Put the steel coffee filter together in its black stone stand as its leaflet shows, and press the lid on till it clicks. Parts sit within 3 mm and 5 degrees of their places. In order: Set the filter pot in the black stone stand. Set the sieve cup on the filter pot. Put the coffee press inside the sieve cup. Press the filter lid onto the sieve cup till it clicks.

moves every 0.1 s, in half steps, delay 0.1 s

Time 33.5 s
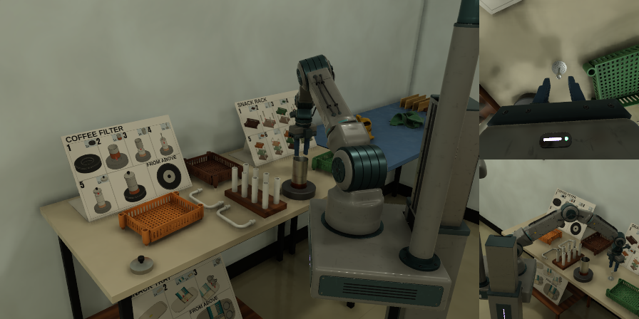C522 R563656648500600500588500548036e557556571

R500514500
hold
hold
hold
R501510497
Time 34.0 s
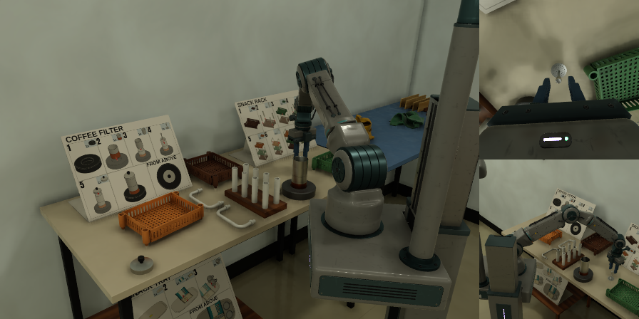C522 R563658648500600500588500548036e557557571

R501522496
R501528496
R499522498
R500512500
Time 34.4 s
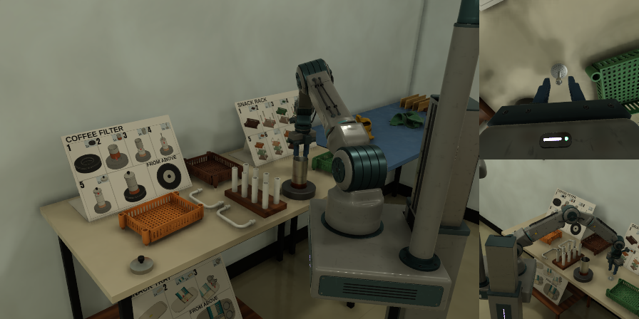C522 R563662648500600500588500548036e557558572

hold
hold
hold
R500498500500500500464
hold
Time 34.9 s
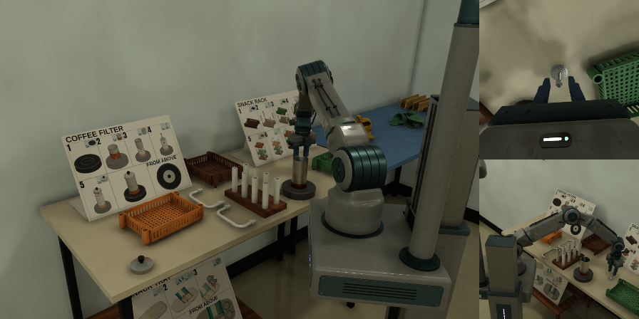C522 R563663648500600500588500548036e557559573

R500500500
hold
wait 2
R501484497
R500456494
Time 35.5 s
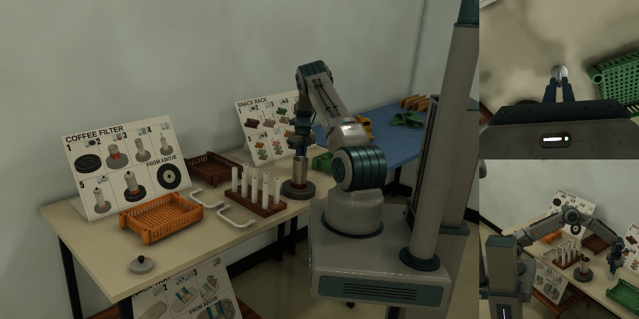C522 R563662648500600500588500547011e557558572

R498428482
R493412462
R489406444
R488406434
